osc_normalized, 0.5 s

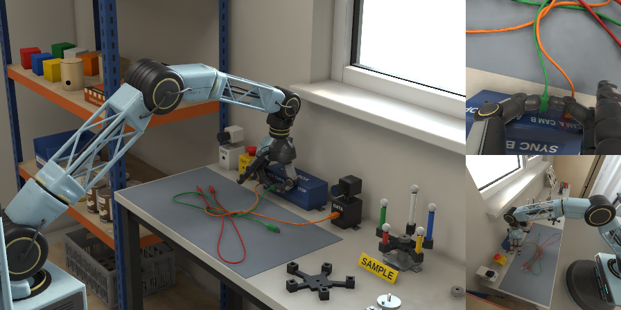R 878 -83 778, -2 7 -100, -8 99 7, 9, tips 0 -16 157, 30 108 171, 0 17 160, -30 102 174. Camera -642 -1431 1688, 66 66 -37, 71 -71 0

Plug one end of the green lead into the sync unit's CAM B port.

[-0.049, 0.010, 0.001, 0.008, -0.002, -0.046, 0.83, 0.000, -0.063, 0.021, 0.000, 0.000, 0.000, 0.000, 0.103, 0.043, 0.000, -0.036, 0.015]
